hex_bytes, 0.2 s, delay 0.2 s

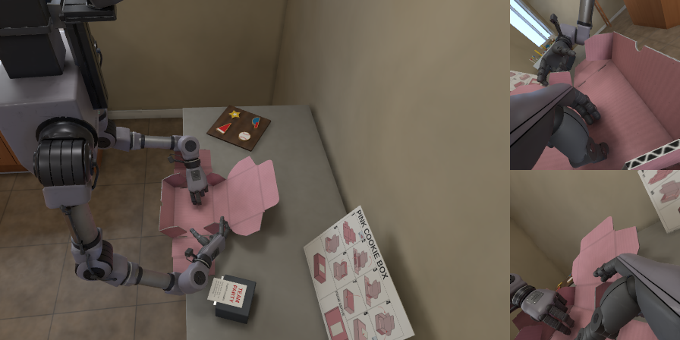R -75 1161 707, -34 24 91, 93 -7 37, 96, tips 15 -12 123, 26 105 125, 5 106 125, -11 40 66, -27 38 60. L -141 1235 887, 10 100 0, -25 3 97, 39, tips 14 -20 124, 23 -74 125, 5 -74 125, -11 -40 62, -27 -38 56. Base. Camera 1252, 6 76 65, 100 -8 0

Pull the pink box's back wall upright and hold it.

8167518327FC80C7860008008008008008008008008008008008008008008008008008008008008008009838018157F68007EE8018007F48018008008008037FF80C800800800
